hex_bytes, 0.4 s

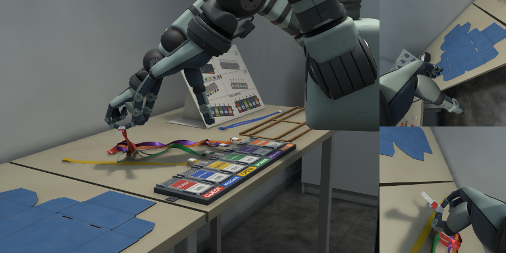R -186 314 1251, 0 100 -1, -100 0 9, 7, tips 15 25 90, 16 52 91, 5 38 53, -8 36 47. L -24 157 694, 0 100 0, 98 0 -21, 81, tips 13 10 103, 18 -89 104, 3 -90 105, -11 -90 102. Base. Camera 427, 0 24 97, 100 2 0

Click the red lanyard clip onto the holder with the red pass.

95688084981081149DFFF800800800800800800800800800800800800800800800800800800000800800800800800800800800800800800800800800800
